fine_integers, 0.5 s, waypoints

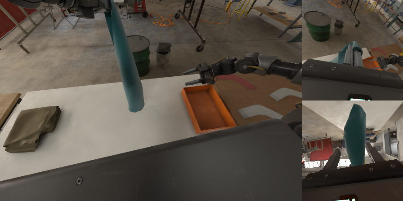R 498 -312 336, 22 86 -46, -97 21 -8, 70. L 573 32 665, 71 -56 -42, -55 -82 16, 3. Base. Head -12 58. Camera 118 -15 778, 52 -11 -85, -21 -98 0
49838,-31194,33613,-13836,16311,7442,6991,57272,3150,66480,22587,-5706,13586,271,0,0,0,-2091,10107

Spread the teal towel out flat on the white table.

49828,-31194,33617,-13836,16310,7441,6991,57257,3151,66506,22570,-5674,13572,37,-2,0,-2,-2070,10107
